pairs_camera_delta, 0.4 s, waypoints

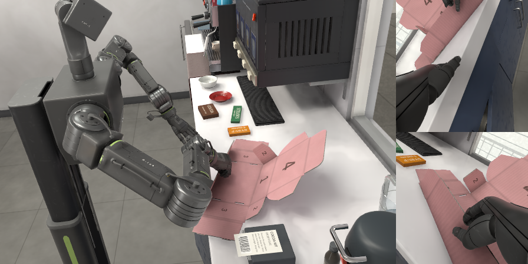R 74 135 1316, -3 64 77, 95 -23 23, 0, tips 18 39 101, 17 50 104, 4 42 103, -9 40 100, -23 46 92. L -76 43 1540, 1 83 56, -86 -28 42, 24, tips 47 -87 63, 22 -119 83, 3 -129 86, -15 -122 82, -34 -103 72. Base. Camera 1725, -8 -85 -51

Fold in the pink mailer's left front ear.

R: position x=-1 y=-6 z=-2 rotation rx=-0.4 ry=-2.2 rz=-1.2 thumb thumb_x=-7 thumb_y=+27 thumb_z=-19 index index_x=-2 index_y=-27 index_z=-16 middle middle_x=+0 middle_y=-5 middle_z=-4 ring ring_x=+0 ring_y=-1 ring_z=+0 little little_x=+0 little_y=+0 little_z=+0 | L: position x=-6 y=-28 z=-10 rotation rx=+5.5 ry=+5.4 rz=+13.0 grip=-1 index index_x=+1 index_y=-2 index_z=-3 middle middle_x=+0 middle_y=-1 middle_z=-1 ring ring_x=+0 ring_y=+0 ring_z=-1 | base forward=+0 left=+0 turn_left=+0.0
